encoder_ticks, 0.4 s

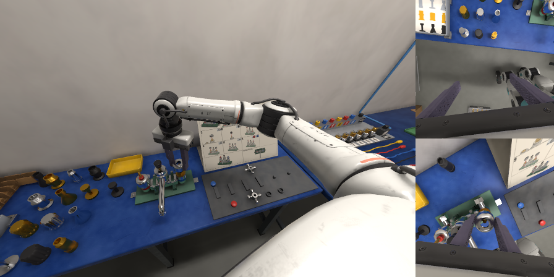R joints 79 27 -79 86 -100 96 -73, 509 -120 137, 0 0 -100, -76 -65 0, 49. L joints 111 80 -81 122 -70 113 -134, 320 360 311, 0 0 -100, 0 -100 0, 128. Torso joints 373. Base. Head -30 40. Camera 144 -42 572, 66 -38 -64, -50 -87 0
2953,2350,1153,3021,912,3135,1216,49,3312,2961,1128,3434,1251,3334,525,128,373,0,0,2048,1708,2504

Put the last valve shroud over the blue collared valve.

2944,2350,1148,3019,905,3126,1214,46,3312,2961,1128,3434,1251,3334,525,128,373,0,0,2048,1710,2503
